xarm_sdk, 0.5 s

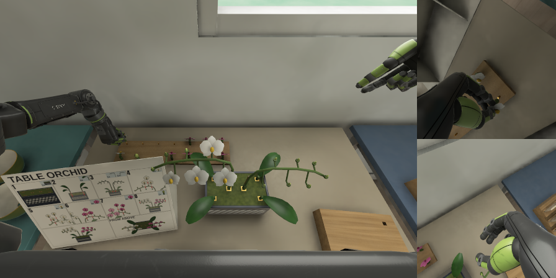R 431 -366 435, -2 55 -83, 44 -74 -50, 25, tips 15 27 124, 23 67 125, 6 67 125, -10 40 66, -21 39 60. L 542 387 79, 52 -26 -82, 85 0 53, 0, tips 15 -38 124, 24 -53 126, 7 -52 126, -10 -41 61, -22 -40 55. Base. Head 0 54. Camera 96 0 682, 58 0 -81, 0 -100 0
right.set_servo_cartesian([431.0, -365.8, 435.2, -149.0, -13.5, 22.8])
right.set_gripper_position(217)
right.move_thumb(15.2, 27.2, 124.4)
right.move_index(23.3, 66.8, 125.3)
right.move_middle(6.0, 66.7, 125.1)
right.move_ring(-10.1, 40.5, 66.3)
right.move_little(-21.3, 39.3, 59.6)
left.set_servo_cartesian([541.9, 386.9, 79.5, 146.9, 12.7, 82.0])
left.set_gripper_position(0)
left.move_thumb(15.3, -38.1, 124.5)
left.move_index(24.1, -53.0, 125.8)
left.move_middle(6.6, -52.1, 125.6)
left.move_ring(-10.3, -40.8, 61.0)
left.move_little(-21.7, -40.1, 55.0)
base.move(0.0, 0.0, 0.0)
head.move(0.1, 54.3)

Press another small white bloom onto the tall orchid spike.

right.set_servo_cartesian([430.9, -365.6, 435.3, -149.0, -13.5, 22.8])
right.set_gripper_position(219)
right.move_thumb(15.2, 26.8, 123.9)
right.move_index(23.2, 67.1, 125.3)
right.move_middle(6.0, 65.9, 124.9)
right.move_ring(-10.2, 40.6, 66.5)
right.move_little(-21.0, 38.8, 58.9)
left.set_servo_cartesian([519.6, 353.8, 126.7, 146.9, 12.7, 71.9])
left.move_thumb(15.9, -42.7, 123.3)
left.move_index(23.6, -50.8, 125.1)
left.move_middle(6.3, -49.5, 124.5)
left.move_ring(-10.4, -41.0, 60.9)
left.move_little(-21.2, -39.3, 55.5)
